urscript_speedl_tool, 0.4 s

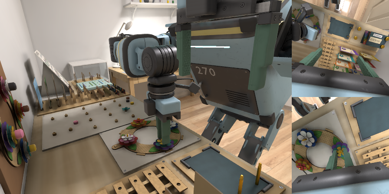R 31 265 421, 0 100 0, 32 0 -95, 20. L 98 58 258, 0 100 0, 55 0 -84, 110. Base. Camera 298, -2 33 94, 100 7 0

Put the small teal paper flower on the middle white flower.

speedl(in_tool([-0.003, -0.027, -0.056, 0.00, 0.00, -0.02]), a=5) # right
rq_move(209) # right
speedl(in_tool([0.000, 0.000, 0.000, 0.00, 0.00, 0.00]), a=5) # left
rq_move(0) # left
set_base([0.000, 0.000, 0.000])
